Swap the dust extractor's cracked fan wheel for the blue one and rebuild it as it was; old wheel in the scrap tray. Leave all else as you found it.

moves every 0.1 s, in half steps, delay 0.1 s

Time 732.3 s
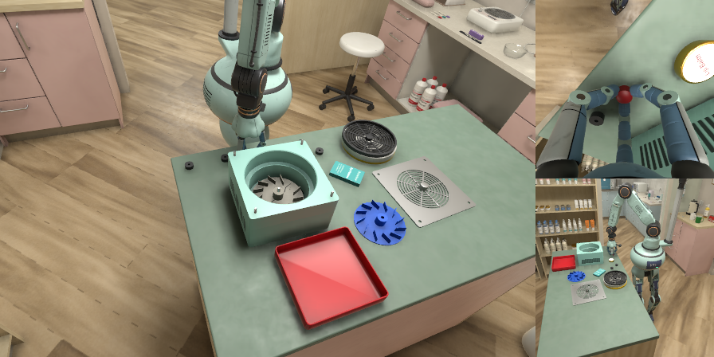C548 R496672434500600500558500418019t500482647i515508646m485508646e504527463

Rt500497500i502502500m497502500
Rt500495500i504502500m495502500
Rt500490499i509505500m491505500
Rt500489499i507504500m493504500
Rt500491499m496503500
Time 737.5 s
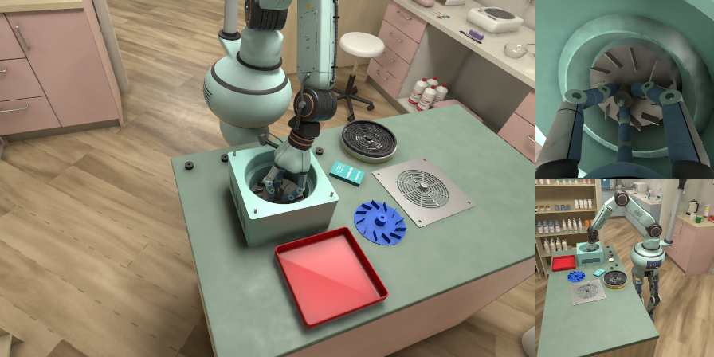C548 R519661386476594478582532548026t500479647i517509646m481511647e526536457

Rt500517492i481490489m521488488
hold
hold
R500488500
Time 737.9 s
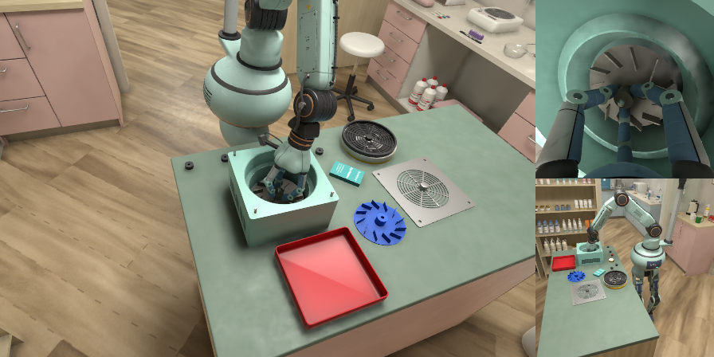C548 R519662386476594478582532548022t500481646i517509645m483509646e526536457

R500474500
R500454500
R500434500500498500500t500509496i488494494m513493494
R500406500500488500500
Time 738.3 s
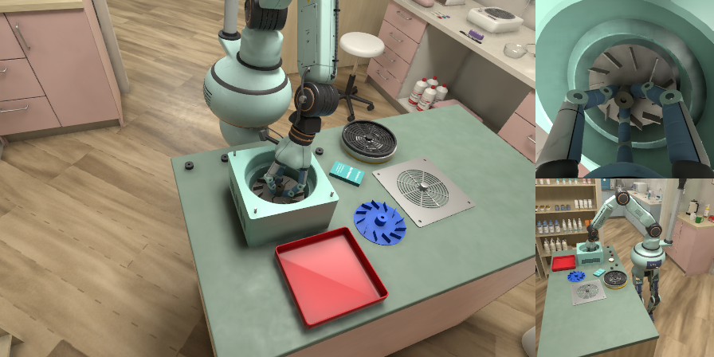C548 R519654386476594477582532548022t500482646i517509645m483510646e524531461

R501388499500478500500t500510496i486493493m514492493
R512400481501470501500t500512495i484491492m517490491
R526422454501468501500t500513494i482490490m518489490
R541458424501468499500t500514493i481490489m519489489
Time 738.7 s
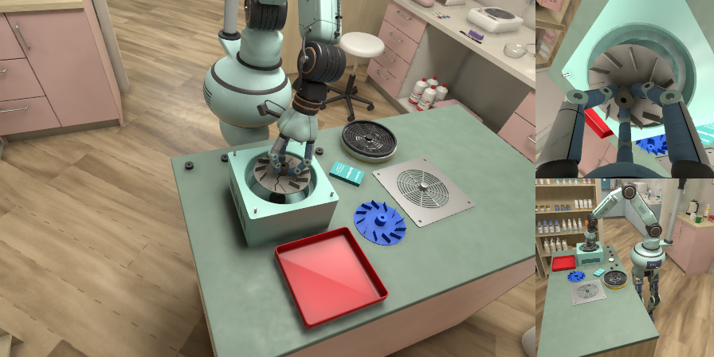C548 R522631381481594473570532564022t500482646i517509645m483510646e522524470

R552484403501466499500
R558498392500466500500
R561502392499466501500
R560508393497466500500
